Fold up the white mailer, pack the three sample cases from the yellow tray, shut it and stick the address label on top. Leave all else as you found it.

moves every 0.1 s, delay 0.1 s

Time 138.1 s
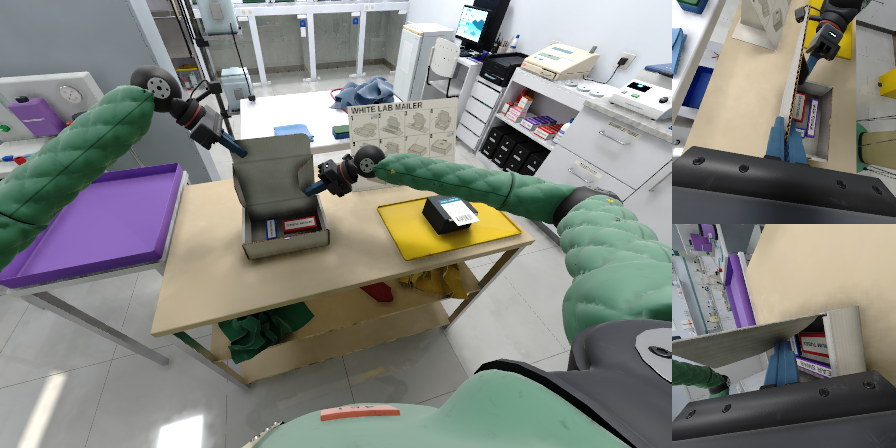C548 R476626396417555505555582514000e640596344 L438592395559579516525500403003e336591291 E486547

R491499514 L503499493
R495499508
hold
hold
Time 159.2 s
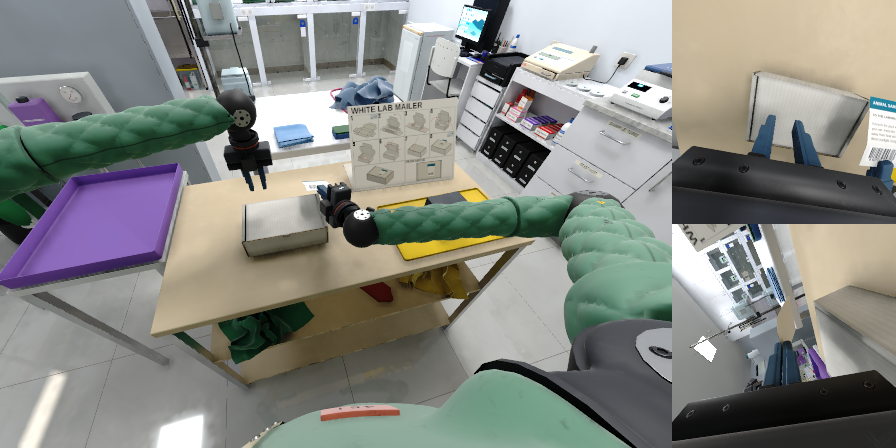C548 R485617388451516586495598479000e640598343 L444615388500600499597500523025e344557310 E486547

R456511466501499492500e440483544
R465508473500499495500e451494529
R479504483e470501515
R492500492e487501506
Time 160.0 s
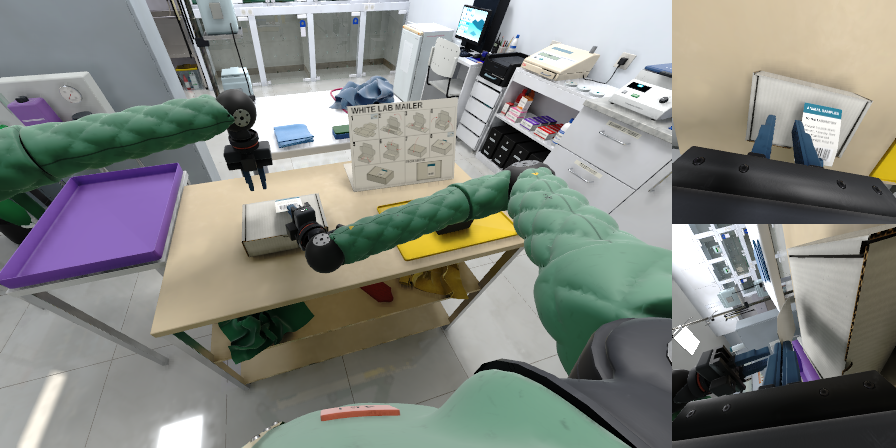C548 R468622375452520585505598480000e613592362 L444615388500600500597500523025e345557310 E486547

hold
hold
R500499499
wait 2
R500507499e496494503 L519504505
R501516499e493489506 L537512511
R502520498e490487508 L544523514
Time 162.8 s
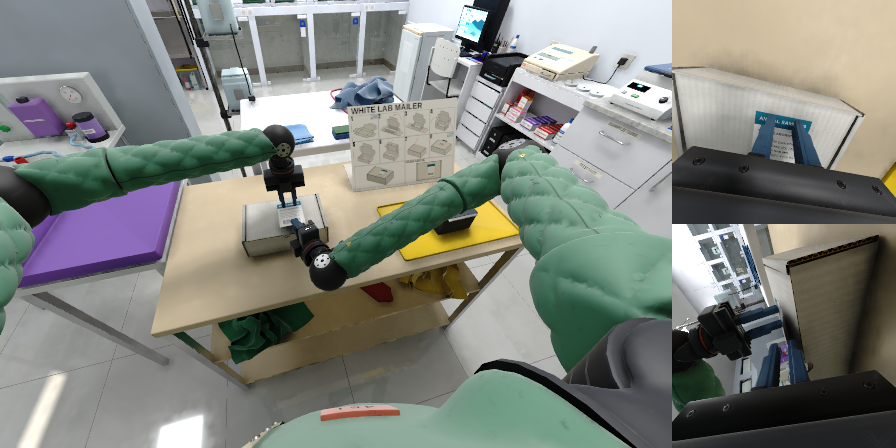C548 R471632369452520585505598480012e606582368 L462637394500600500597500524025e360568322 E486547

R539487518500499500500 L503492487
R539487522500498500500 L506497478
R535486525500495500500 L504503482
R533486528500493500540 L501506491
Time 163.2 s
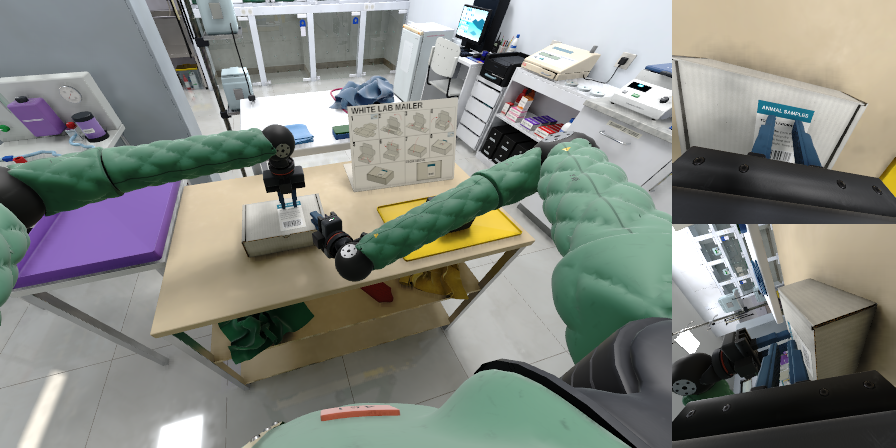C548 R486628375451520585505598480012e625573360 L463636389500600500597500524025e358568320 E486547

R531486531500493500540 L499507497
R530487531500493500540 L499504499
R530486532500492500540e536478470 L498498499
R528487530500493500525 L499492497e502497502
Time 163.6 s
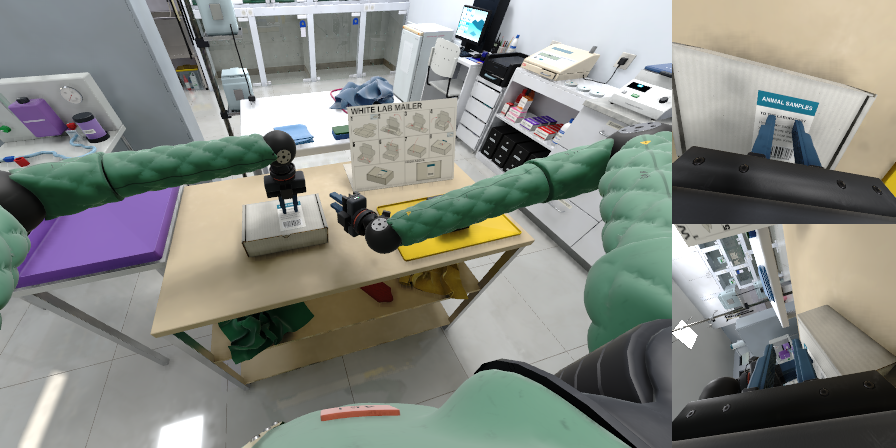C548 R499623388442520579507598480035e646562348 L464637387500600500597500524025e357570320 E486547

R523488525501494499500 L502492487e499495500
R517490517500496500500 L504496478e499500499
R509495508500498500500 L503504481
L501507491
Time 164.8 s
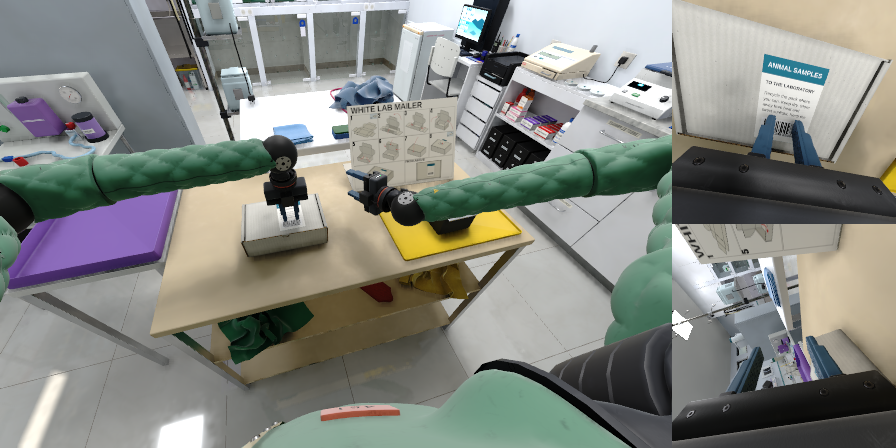C548 R510618400435520574509598481060e658555336 L466636376500600500597500524025e355569318 E486547

L499507498
L500506499
hold
hold
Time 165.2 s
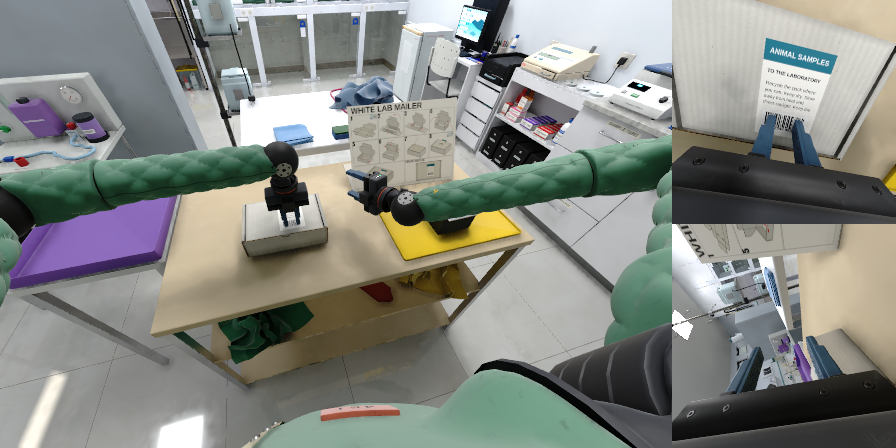C548 R510618400435520574509598481060e658556337 L467638375500600501597500524025e354570318 E486547

L499490499e503495503
L498475499500500500540e500487502
L492460498500500500540e494480498
L483456494500500500540
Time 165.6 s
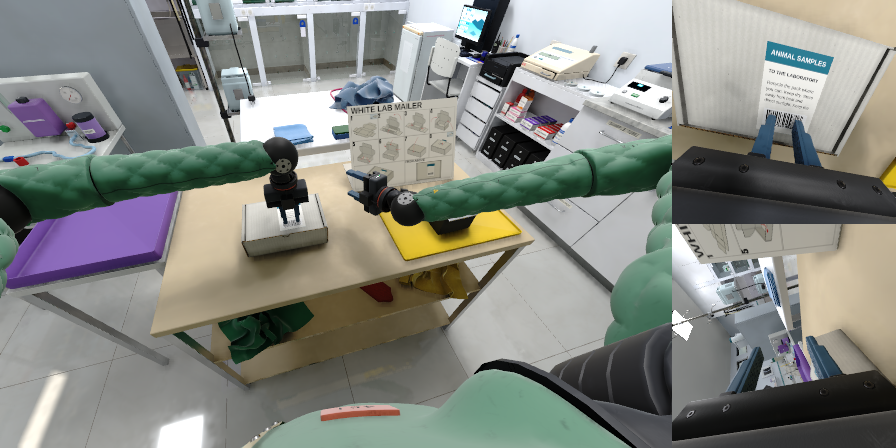C548 R510619400435520574509598481060e658556336 L467633375500600500597500524026e354567318 E486547

L473459492500500500523
L466465490
L460471489
L456477488e473489472
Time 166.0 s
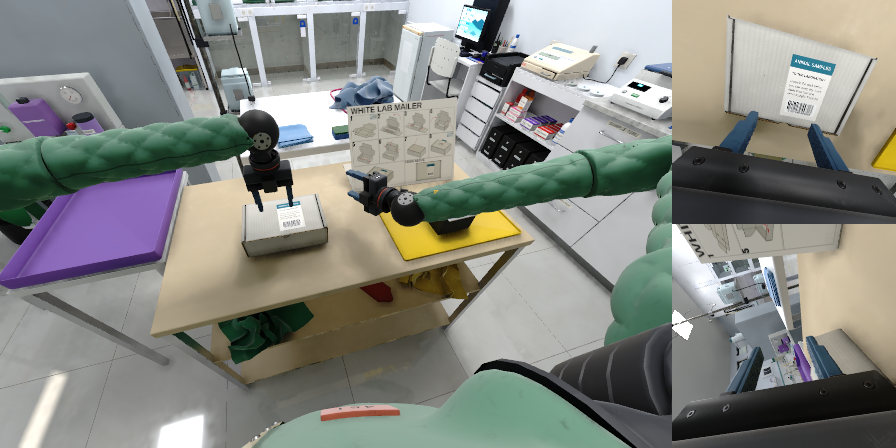C548 R510618400435520574509598481060e658556336 L457617372500600501597500524070e346559311 E486547

L457480487e474490471
L455479488e473490468
L457481487e475493468
L456481487e476494467
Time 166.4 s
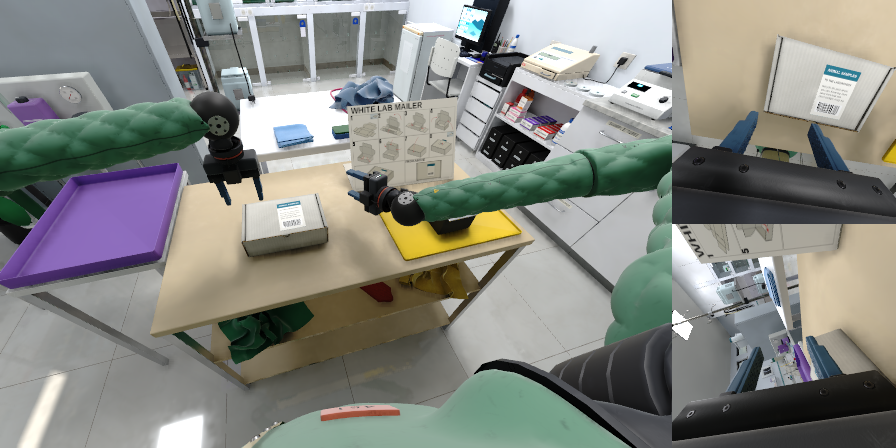C548 R510618400435520574509598481060e659555336 L439608367500600500597500524070e333553297 E486547

L463483489e482495473
L471487491
L484493495
hold
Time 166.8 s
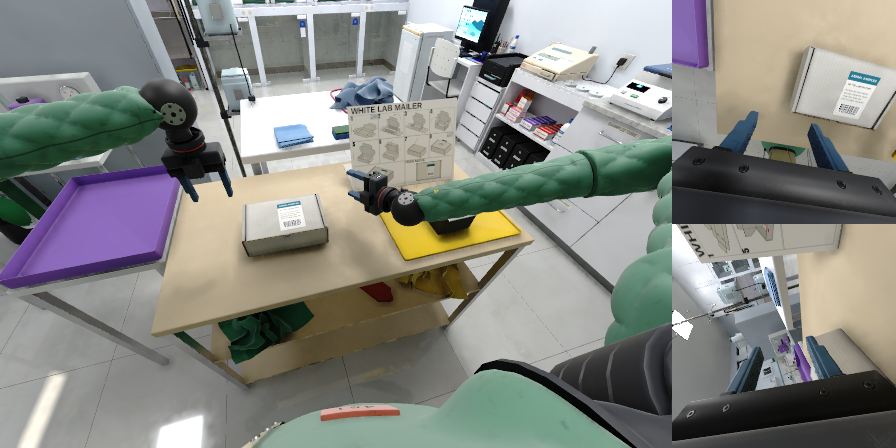C548 R510618400435520574509598481060e659556337 L423601363500600500597500524070e325551284 E486547

hold
hold
hold
L499498498
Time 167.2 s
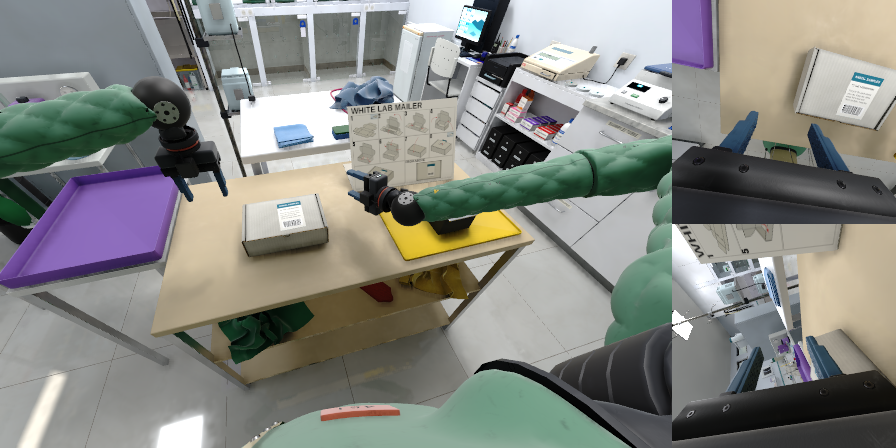C548 R510618400435520574509598481060e659556336 L422601363500600500597500524070e324551283 E486547

hold
L498497497
hold
hold
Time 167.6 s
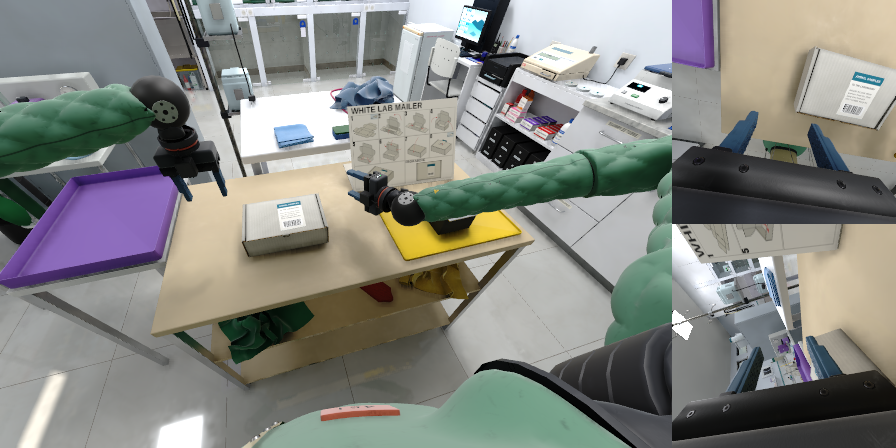C548 R510618400435520574509598481060e659556336 L421600362500600500597500524070e324550283 E486547

hold
hold
hold
hold
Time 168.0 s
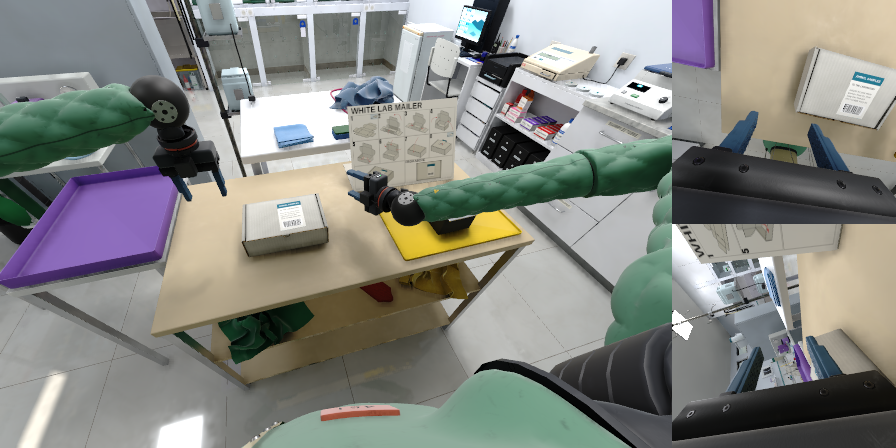C548 R510618400435520574509598481060e659556336 L421600362500600500597500524070e324550282 E486547

hold
hold
hold
hold
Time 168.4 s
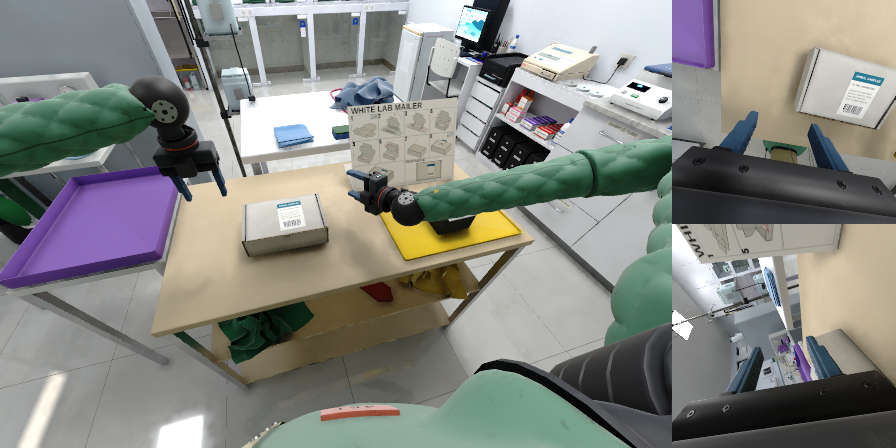C548 R510618400435520574509598481060e659556336 L421600362500600500597500524070e324550282 E486547

done
